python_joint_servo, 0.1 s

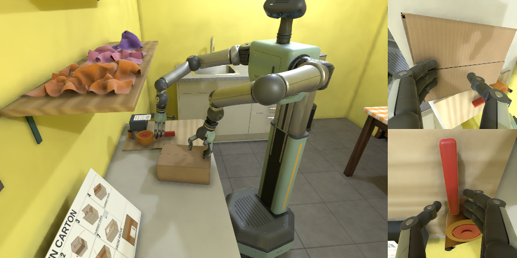R joints 74 45 -91 73 -67 -13 42, 617 -354 60, 15 -4 -99, 28 96 0, 44, tips 0 -32 145, 23 30 147, 0 30 147, -23 30 146. L joints 96 23 -116 111 -53 -20 -38, 510 31 135, 29 -18 -94, 80 -49 35, 59, tips 0 39 145, 23 -38 146, 0 -38 147, -23 -38 147. Torso joints 830. Base. Camera 870 862 786, -33 -80 -50, -92 38 -1
right.servo_j([1.284, 0.793, -1.593, 1.280, -1.173, -0.230, 0.730])
right.gripper.move(0.044)
right.move_thumb(0.000, -0.032, 0.145)
right.move_index(0.023, 0.030, 0.147)
right.move_middle(0.000, 0.030, 0.147)
right.move_ring(-0.023, 0.030, 0.146)
left.servo_j([1.677, 0.403, -2.025, 1.946, -0.934, -0.342, -0.655])
left.gripper.move(0.059)
left.move_thumb(0.000, 0.039, 0.145)
left.move_index(0.023, -0.038, 0.146)
left.move_middle(0.000, -0.038, 0.147)
left.move_ring(-0.023, -0.038, 0.147)
torso.move(0.830)
base.move(0.000, 0.000, 0.000)

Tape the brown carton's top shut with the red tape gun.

right.servo_j([1.264, 0.782, -1.597, 1.256, -1.146, -0.233, 0.714])
right.gripper.move(0.034)
right.move_thumb(0.000, -0.026, 0.144)
right.move_index(0.023, 0.026, 0.147)
right.move_middle(0.000, 0.027, 0.146)
right.move_ring(-0.023, 0.028, 0.146)
left.servo_j([1.665, 0.406, -2.033, 1.942, -0.919, -0.359, -0.663])
left.gripper.move(0.061)
left.move_thumb(0.000, 0.040, 0.145)
left.move_index(0.023, -0.046, 0.147)
